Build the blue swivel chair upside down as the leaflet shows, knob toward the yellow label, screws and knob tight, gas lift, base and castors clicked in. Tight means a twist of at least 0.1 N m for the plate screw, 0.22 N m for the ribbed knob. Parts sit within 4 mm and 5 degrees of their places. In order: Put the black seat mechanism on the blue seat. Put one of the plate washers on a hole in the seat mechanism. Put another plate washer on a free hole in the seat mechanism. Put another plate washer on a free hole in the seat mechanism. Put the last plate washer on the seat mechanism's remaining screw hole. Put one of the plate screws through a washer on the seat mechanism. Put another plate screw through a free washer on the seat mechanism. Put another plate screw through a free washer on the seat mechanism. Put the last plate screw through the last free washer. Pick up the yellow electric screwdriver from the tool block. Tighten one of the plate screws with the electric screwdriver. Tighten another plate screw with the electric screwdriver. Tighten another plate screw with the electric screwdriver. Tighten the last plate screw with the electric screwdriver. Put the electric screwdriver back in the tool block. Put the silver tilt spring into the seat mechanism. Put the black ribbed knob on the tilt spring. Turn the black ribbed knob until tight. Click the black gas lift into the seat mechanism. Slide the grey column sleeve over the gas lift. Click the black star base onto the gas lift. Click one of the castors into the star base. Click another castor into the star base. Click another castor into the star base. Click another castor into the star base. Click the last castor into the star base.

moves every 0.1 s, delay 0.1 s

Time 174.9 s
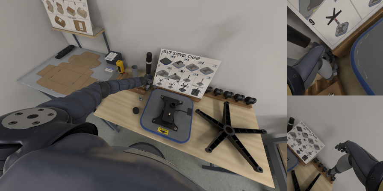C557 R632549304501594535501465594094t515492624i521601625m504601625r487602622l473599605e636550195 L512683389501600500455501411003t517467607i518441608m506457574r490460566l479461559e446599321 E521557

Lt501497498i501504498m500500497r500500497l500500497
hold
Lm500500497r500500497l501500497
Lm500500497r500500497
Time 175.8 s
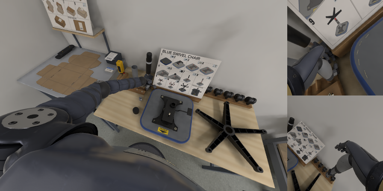C557 R632549304501594535501465594094t515492624i521601625m504601625r487602622l473599605e636550195 L512683389500600500455500411003t518467606i519441607m506457567r490460559l479460554e446599321 E521557

L499500499
L499498500m500499499r500499499
L499493499
L499487496
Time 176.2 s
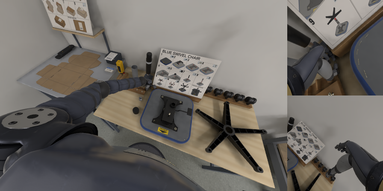C557 R632549304501594535501465594094t515492624i521601625m504601625r487602622l473599605e636550195 L512683389500600500455500411003t518467607i519441608m506456565r490459558l478459553e445599321 E521557

L497481491
L494476486
L492470479
L491466472
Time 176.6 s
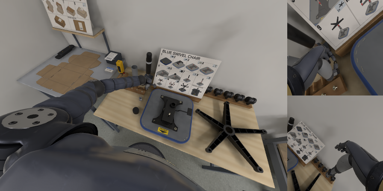C557 R632549304501594535501465594094t515492624i521601625m504601625r487602622l473599605e636550195 L511675385500600500455500411003t518467607i519441608m506456565r490458558l478459553e437597321 E521557

L492467466499501500500e467488497
L494472461499502500500e471489496
L498480456499504500500e476494494
L501488451499505501500e481499492
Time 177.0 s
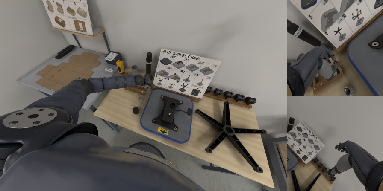C557 R632549304501594535501465594094t515492624i521601625m504601625r487602622l473599605e636550195 L508662371500600501454501411003t518467607i519441608m506456565r490458558l478459553e423593320 E521557

L504492448499506501500e486502492
L506495446499507500500e490505491
L507498446500507500500e494508491
L508499446500506500500e498510492
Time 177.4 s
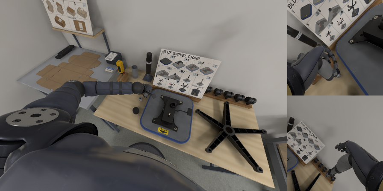C557 R632549304501594535501465594094t515492624i521601625m504601625r487602622l473599605e636550195 L509657349500600500446500416003t518467607i519441608m506456565r490458558l478459553e417594316 E521557

L510500447499506500500e503512492
L511501448499506500500e506514492
L512504449499506500500e510516491
L512506451500505500500e513519490
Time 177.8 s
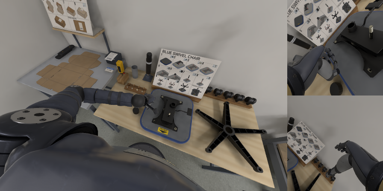C557 R632549304501594535501465594094t515492624i521601625m504601625r487602622l473599605e636550195 L513657326500600500439500421003t518467607i519441608m506456565r490458558l478459553e417599312 E521557

L511508458500504500500e514518490
L510509467
L507509478499502500500
L504508487
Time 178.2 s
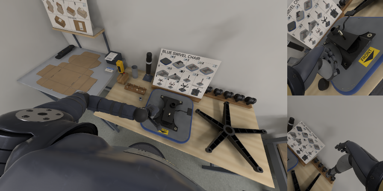C557 R632549304501594535501465594094t515492624i521601625m504601625r487602622l473599605e636550195 L518660308500600500434500424003t518467607i519441608m506456565r490458558l478459553e422607308 E521557

L502506494
hold
hold
hold
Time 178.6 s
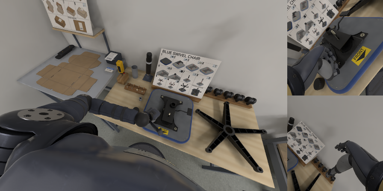C557 R632549304501594535501465594094t515492624i521601625m504601625r487602622l473599605e636550195 L519663304500600499434500425003t518467607i519441608m506456565r490458558l478459553e424609306 E521557

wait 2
L500503500
L501506500501500500500
L501510499
L501512499
L501512499
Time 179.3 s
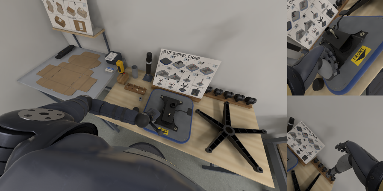C557 R632549304501594535501465594094t515492624i521601625m504601625r487602622l473599605e636550195 L520665304500600500433500425003t518467607i519441608m506456565r490458558l478459553e424610306 E521557

L501509500
L500506500
L500504500
hold
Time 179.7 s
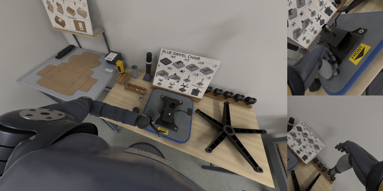C557 R632549304501594535501465594094t515492624i521601625m504601625r487602622l473599605e636550195 L520669304500600500434500425003t518467607i519441608m506456565r490458558l478459553e425611304 E521557

hold
hold
L500500500500500501500t499498499i500502499
Lt500501500i500501500
Lt500502500i500498500
